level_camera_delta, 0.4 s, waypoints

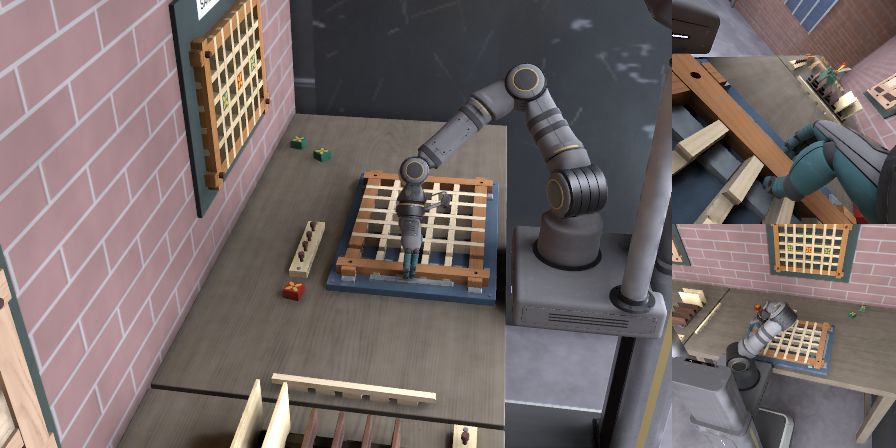R 147 1052 1452, 0 100 0, -18 0 -98, 32, tips 13 18 104, 14 61 104, 3 62 105. Base. Camera 1072, -1 54 84, 100 2 0

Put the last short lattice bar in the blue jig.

R499482498501502500513t500496501i504509501m501507501 B500500500
